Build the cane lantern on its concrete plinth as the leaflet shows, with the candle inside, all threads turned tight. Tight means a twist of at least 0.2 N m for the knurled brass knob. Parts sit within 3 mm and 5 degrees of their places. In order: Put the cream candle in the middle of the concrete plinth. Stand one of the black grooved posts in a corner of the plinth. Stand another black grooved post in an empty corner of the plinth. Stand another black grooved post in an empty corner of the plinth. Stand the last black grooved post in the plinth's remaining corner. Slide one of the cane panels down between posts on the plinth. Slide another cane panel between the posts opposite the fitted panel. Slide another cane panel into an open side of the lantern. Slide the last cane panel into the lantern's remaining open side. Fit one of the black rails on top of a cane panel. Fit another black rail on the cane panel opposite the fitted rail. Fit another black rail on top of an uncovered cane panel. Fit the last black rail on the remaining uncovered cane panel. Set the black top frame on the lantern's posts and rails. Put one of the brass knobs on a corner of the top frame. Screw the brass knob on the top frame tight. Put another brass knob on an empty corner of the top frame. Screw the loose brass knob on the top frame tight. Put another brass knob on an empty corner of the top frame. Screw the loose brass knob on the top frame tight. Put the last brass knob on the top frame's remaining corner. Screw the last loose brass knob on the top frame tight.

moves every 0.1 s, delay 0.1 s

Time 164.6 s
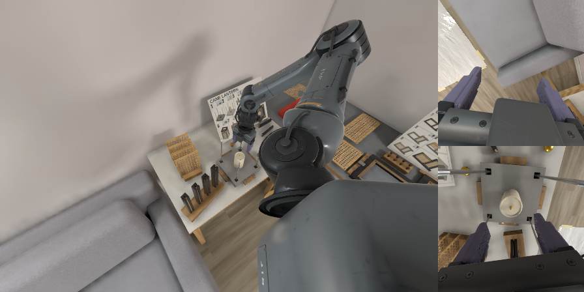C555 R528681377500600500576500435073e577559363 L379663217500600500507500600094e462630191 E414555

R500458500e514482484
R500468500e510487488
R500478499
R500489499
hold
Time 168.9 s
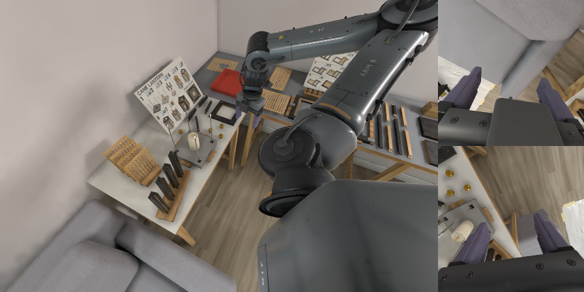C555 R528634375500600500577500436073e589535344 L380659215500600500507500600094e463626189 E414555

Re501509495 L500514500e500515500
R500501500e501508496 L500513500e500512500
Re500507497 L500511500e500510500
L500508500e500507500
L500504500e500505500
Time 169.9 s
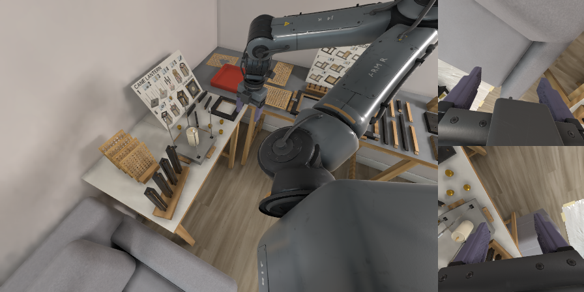C555 R530624376500600500576500435073e592531341 L381658217500600500508500600094e464625190 E414555

R467505488500495500500
R455506484500492500493
R447507481500490500500e462505533
R444508480500490500494e453501532
R443508479500490500500e446498528
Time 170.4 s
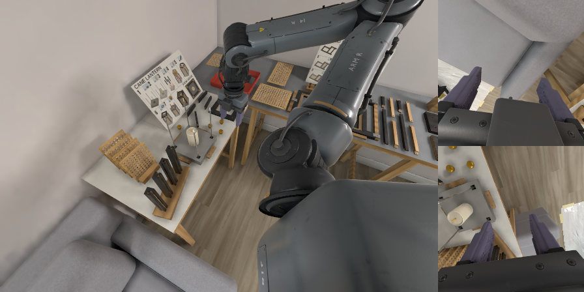C555 R510626369500600500583500445058e579533354 L381658217500600500508500600094e464625190 E414555

R443508479500491501500e445507527
R443508479500490501500e445523529
R446508479500490500500
R458507484500493500500
R472505490500496501500
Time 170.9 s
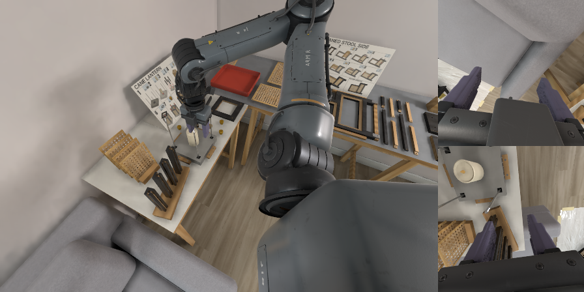C555 R481633358500600500592500462052e550544371 L382659217500600500508500600094e465626190 E414555

R479503493500496501500e478520506
R480503493500496500500e478509503
R480503493500497500500e477496499
R477503492500496500500e475477494
R472504490500495500500e467464487
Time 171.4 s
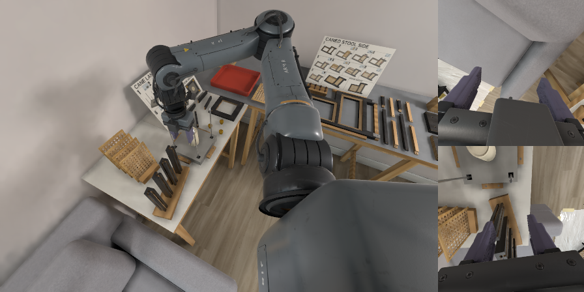C555 R466633353500600500595500468052e534551374 L381658217500600500508500600094e464625190 E414555

R471505489500495500500e465465484
R476504491500496501500e472478487
R484503494500497501500
R492502497
hold
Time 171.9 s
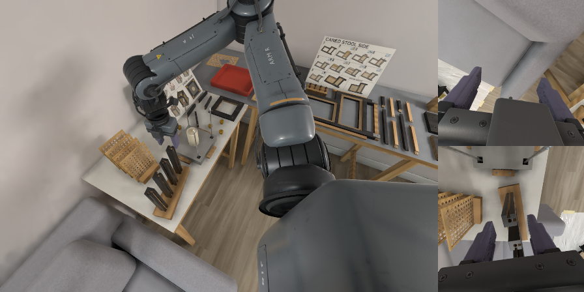C555 R453635348500600501597500476052e519537367 L381658217500600500508500600094e464625190 E414555

hold
R501510500
R501522500
R500529500
R500531499
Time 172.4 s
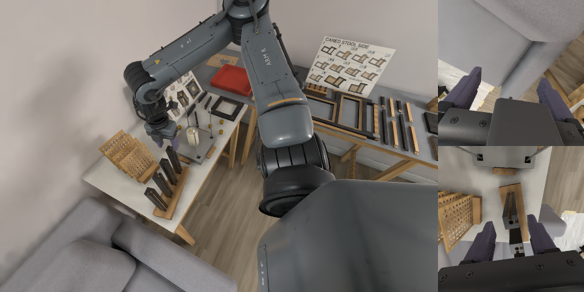C555 R453640348500600500597500476052e517538367 L381658217500600500508500600094e464625190 E414555

R500528500
R500521500
R500511500
hold
hold
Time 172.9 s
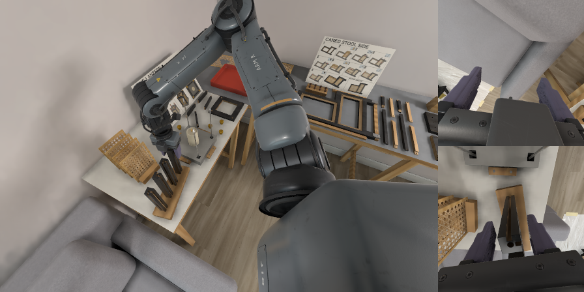C555 R453653348500600500597500476052e512543368 L381658217500600500508500600094e464625190 E414555

R500500500499500500460
R500500500499500500460
R500500500500500500460
hold
R500500500500500500462
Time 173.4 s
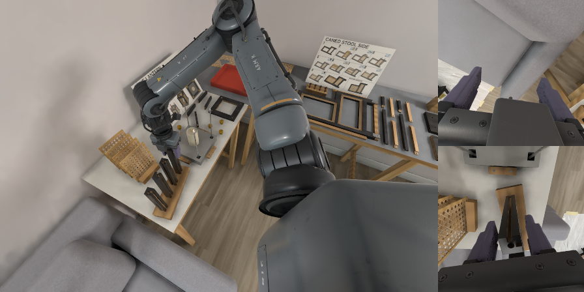C555 R453653348500600500597500476038e512543368 L381658217500600500508500600094e464625190 E414555

hold
hold
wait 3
R500490500
R500480500
R499472503
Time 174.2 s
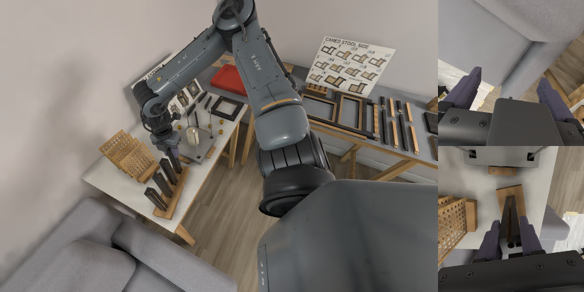C555 R453651348500600500597500476030e513542368 L381658216500600500508500600094e464625190 E414555

R498467507500501499500
R495459515500503500500
R493452523500504500500
R493449527500505499500e509474489
R493447528501505499500e505466483
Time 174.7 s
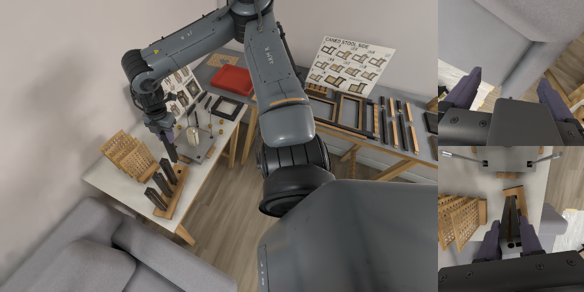C555 R451631354500600499596500473030e520536367 L381658217500600500508500600094e464625190 E414555

R492446529501505500500e502462477
R492446529500505500500e499466477
R492447530500505500500e494473479
R491449529501506500500
R492458528501506500500
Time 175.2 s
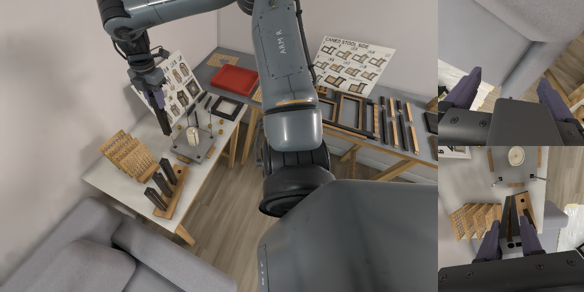C555 R447601370500600499593500463030e520518356 L381658217500600500508500600094e464625190 E414555

R493468527500505500500
R494481523500504500500
R495491518501503500500
R497498510
hold
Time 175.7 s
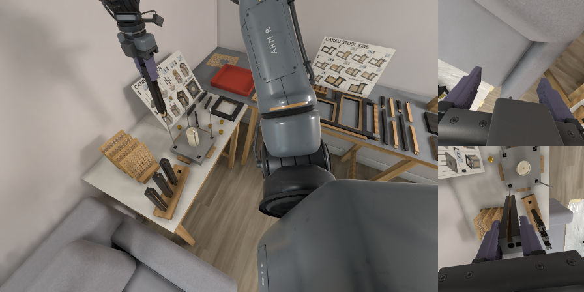C555 R443586383500600500589500455030e512513349 L381658217500600500508500600094e464625190 E414555

hold
hold
hold
R501502500
R501505500
R500506500499501500500
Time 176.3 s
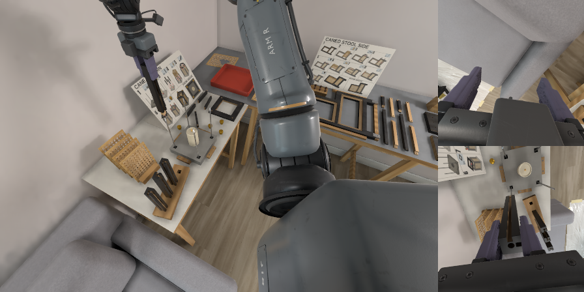C555 R443587384500600500589500455030e511513349 L381658217500600500508500600094e464625190 E414555

R500505500
R500505500
R500505500
R500505500
R500505500
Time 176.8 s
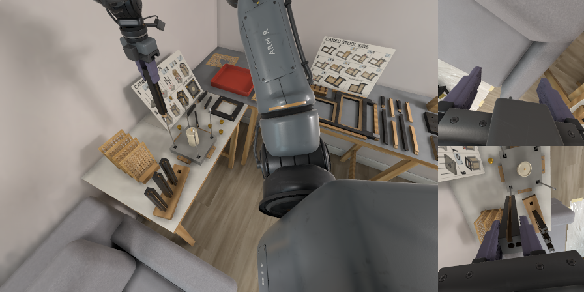C555 R443590384500600499589500454030e512514350 L381658217500600500508500600094e464625190 E414555

R500506500
R500506500
R500505500
R500505500
R500505500
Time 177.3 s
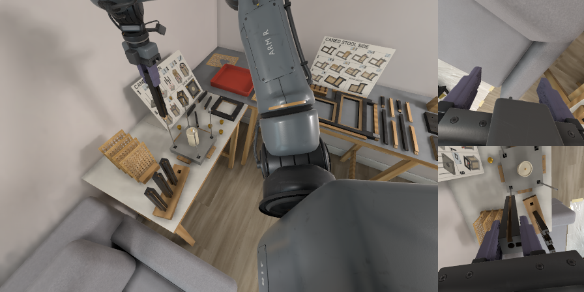C555 R443593384500600499589500454030e512516352 L381658217500600500508500600094e464625190 E414555

hold
hold
R500501500
R500510500
R500521500
R501533500
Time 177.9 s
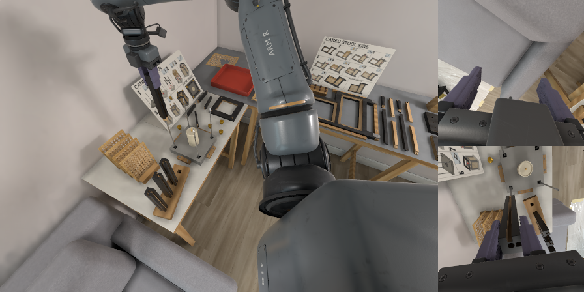C555 R443596384500600500589500454030e513517353 L381658217500600500508500600094e464625190 E414555

R500541500
R500546500
R500547500
R500547500
R500547500
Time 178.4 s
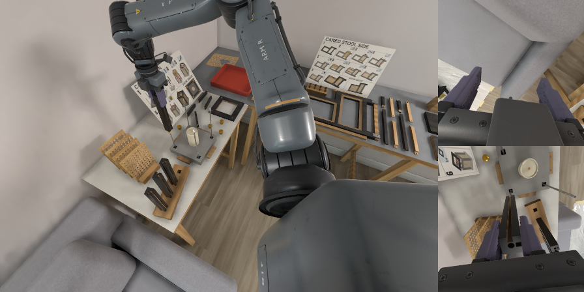C555 R443616384500600499589500454030e512527360 L381658217500600500508500600094e464625190 E414555

R501546500
R500542500
R500534500
R500526501
R500519501
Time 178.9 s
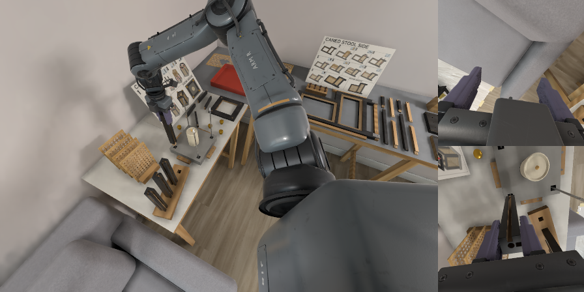C555 R443642384500600499589500454030e508538365 L381658217500600500508500600094e464625190 E414555

R500516501
R500514500
R501512500
R501507500
hold
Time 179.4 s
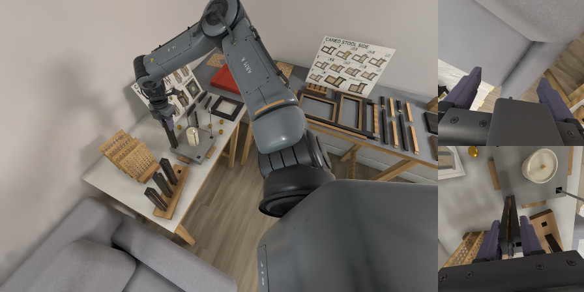C555 R443651384500600500589500454030e506543366 L381658217500600500508500600094e464625190 E414555

hold
hold
R500500500
hold
hold
hold
R500500500500500500516
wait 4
